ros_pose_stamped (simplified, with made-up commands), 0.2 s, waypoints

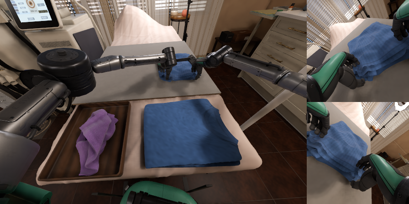R 772 -106 814, 17 4 -98, 95 25 18, 50, tips 15 14 124, 21 79 125, 4 79 125, -12 80 121, -28 81 110. L 739 67 819, 18 5 -98, -95 -24 -19, 50, tips 15 -15 124, 21 -79 125, 4 -79 125, -12 -79 121, -28 -82 109. Base. Head 12 35. Camera 192 18 1188, 64 17 -75, 20 -98 -5
right_pose: {position: {x: 0.7724, y: -0.1059, z: 0.8144}, orientation: {x: 0.609, y: 0.788, z: 0.068, w: 0.057}}
right_gripper: {position: 0.0496}
right_thumb: {thumb_x: 0.0149, thumb_y: 0.0145, thumb_z: 0.1243}
right_index: {index_x: 0.0208, index_y: 0.0790, index_z: 0.1253}
right_middle: {middle_x: 0.0044, middle_y: 0.0792, middle_z: 0.1253}
right_ring: {ring_x: -0.0124, ring_y: 0.0797, ring_z: 0.1214}
right_little: {little_x: -0.0278, little_y: 0.0815, little_z: 0.1095}
left_pose: {position: {x: 0.7388, y: 0.0670, z: 0.8194}, orientation: {x: -0.786, y: 0.611, z: -0.055, w: 0.077}}
left_gripper: {position: 0.0497}
left_thumb: {thumb_x: 0.0146, thumb_y: -0.0145, thumb_z: 0.1245}
left_index: {index_x: 0.0209, index_y: -0.0794, index_z: 0.1254}
left_middle: {middle_x: 0.0040, middle_y: -0.0792, middle_z: 0.1252}
left_ring: {ring_x: -0.0123, ring_y: -0.0794, ring_z: 0.1214}
left_little: {little_x: -0.0279, little_y: -0.0815, little_z: 0.1092}
base: {forward: 0.0000, left: 0.0000, turn_left: 0.000}
head: {pan: 0.208, tilt: 0.611}

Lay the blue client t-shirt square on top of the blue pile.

right_pose: {position: {x: 0.7721, y: -0.1058, z: 0.8148}, orientation: {x: 0.609, y: 0.788, z: 0.068, w: 0.057}}
right_gripper: {position: 0.0494}
right_thumb: {thumb_x: 0.0151, thumb_y: 0.0150, thumb_z: 0.1243}
right_index: {index_x: 0.0207, index_y: 0.0787, index_z: 0.1254}
right_middle: {middle_x: 0.0044, middle_y: 0.0784, middle_z: 0.1253}
right_little: {little_x: -0.0278, little_y: 0.0813, little_z: 0.1095}
left_pose: {position: {x: 0.7386, y: 0.0673, z: 0.8200}, orientation: {x: -0.786, y: 0.610, z: -0.055, w: 0.077}}
left_gripper: {position: 0.0496}
left_thumb: {thumb_x: 0.0149, thumb_y: -0.0150, thumb_z: 0.1245}
left_index: {index_x: 0.0209, index_y: -0.0790, index_z: 0.1254}
left_middle: {middle_x: 0.0041, middle_y: -0.0793, middle_z: 0.1252}
left_ring: {ring_x: -0.0122, ring_y: -0.0791, ring_z: 0.1215}
left_little: {little_x: -0.0278, little_y: -0.0811, little_z: 0.1092}
base: {forward: 0.0002, left: -0.0001, turn_left: -0.001}
